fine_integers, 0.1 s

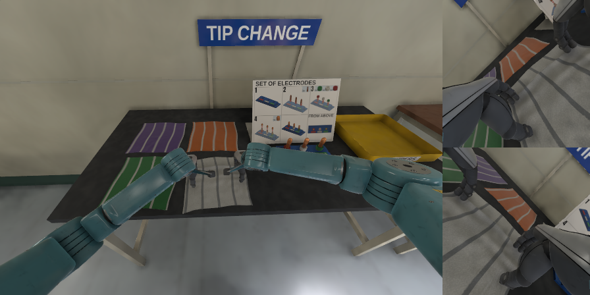R 557 -74 28, 0 0 -100, 99 11 0, 60, tips 15 9 125, 21 84 125, 4 84 125. L 534 108 29, 1 0 -100, -99 -11 -1, 60, tips 15 -10 125, 21 -85 125, 4 -85 125. Base. Head 0 43. Camera 155 0 538, 73 0 -68, 0 -100 0
55679,-7366,2840,20927,23389,30,5997,1480,934,12466,2117,8433,12531,380,8428,12526,53418,10791,2861,-23394,20864,-60,5982,1467,-969,12467,2117,-8451,12538,412,-8453,12546,0,0,0,-15,7505

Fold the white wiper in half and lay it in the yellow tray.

55879,-7366,2040,20927,23389,29,6016,1486,926,12466,2113,8453,12531,385,8376,12524,53632,10790,2061,-23351,20825,-162,6019,1479,-988,12459,2113,-8470,12538,417,-8472,12550,-1,1,0,-12,7505
